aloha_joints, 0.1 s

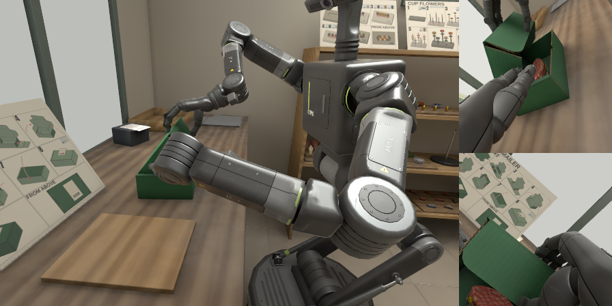R joints 126 14 -122 116 40 -71 117, 529 3 946, 42 3 -91, 91 8 42, 52, tips 15 14 124, 21 81 125, 4 80 125, -12 80 122, -27 82 109. L joints 54 51 -42 89 105 -67 -55, 518 207 845, 7 -26 -96, -24 93 -27, 29, tips 55 -104 74, 27 -143 97, 5 -153 102, -17 -145 98, -40 -123 85. Torso joints 217. Base. Camera 454 761 1167, -10 -93 -35, -99 10 4
[0.944, 0.884, -0.731, 1.560, 1.839, -1.177, -0.957, 0.30, 0.055, -0.104, 0.074, 0.027, -0.143, 0.097, 0.005, -0.153, 0.102, -0.017, -0.145, 0.098, -0.040, -0.123, 0.085, 2.192, 0.245, -2.135, 2.031, 0.691, -1.233, 2.049, 0.54, 0.015, 0.014, 0.124, 0.021, 0.081, 0.125, 0.004, 0.080, 0.125, -0.012, 0.080, 0.122, -0.027, 0.082, 0.109, 0.217, 0.000, 0.000, 0.000]

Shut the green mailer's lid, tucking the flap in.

[0.943, 0.883, -0.732, 1.559, 1.839, -1.178, -0.958, 0.30, 0.055, -0.104, 0.075, 0.027, -0.143, 0.097, 0.004, -0.153, 0.102, -0.017, -0.144, 0.097, -0.040, -0.123, 0.085, 2.180, 0.238, -2.140, 2.038, 0.662, -1.252, 2.074, 0.52, 0.016, 0.014, 0.125, 0.021, 0.079, 0.125, 0.004, 0.080, 0.126, -0.012, 0.080, 0.122, -0.027, 0.082, 0.109, 0.217, 0.000, 0.000, 0.001]
